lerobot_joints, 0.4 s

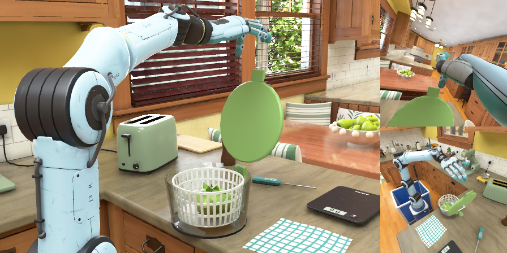R joints -28 -8 4 84 -63 41 80, 863 187 463, 71 8 -70, 68 -34 66, 0, tips 61 104 86, 24 47 135, 5 125 149, -15 125 145, -34 123 122. Camera 3 -525 506, 66 72 -22, 73 -68 -3
{"j1.pos": -27.9, "j2.pos": -7.7, "j3.pos": 3.8, "j4.pos": 83.5, "j5.pos": -62.6, "j6.pos": 40.8, "j7.pos": 79.6, "grip.pos": 0, "thumb_x.pos": 60.8, "thumb_y.pos": 104.5, "thumb_z.pos": 85.9, "index_x.pos": 24.1, "index_y.pos": 47.3, "index_z.pos": 135.3, "middle_x.pos": 4.7, "middle_y.pos": 124.7, "middle_z.pos": 149.1, "ring_x.pos": -14.9, "ring_y.pos": 125.1, "ring_z.pos": 144.7, "little_x.pos": -33.5, "little_y.pos": 122.9, "little_z.pos": 122.4}

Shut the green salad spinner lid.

{"j1.pos": -21.1, "j2.pos": -1.8, "j3.pos": 6.9, "j4.pos": 79.9, "j5.pos": -76.0, "j6.pos": 26.3, "j7.pos": 77.5, "grip.pos": 0, "thumb_x.pos": 61.7, "thumb_y.pos": 104.6, "thumb_z.pos": 86.8, "index_x.pos": 24.2, "index_y.pos": 47.7, "index_z.pos": 136.0, "middle_x.pos": 4.7, "middle_y.pos": 124.6, "middle_z.pos": 149.1, "ring_x.pos": -14.9, "ring_y.pos": 125.1, "ring_z.pos": 144.7, "little_x.pos": -33.4, "little_y.pos": 122.9, "little_z.pos": 122.4}
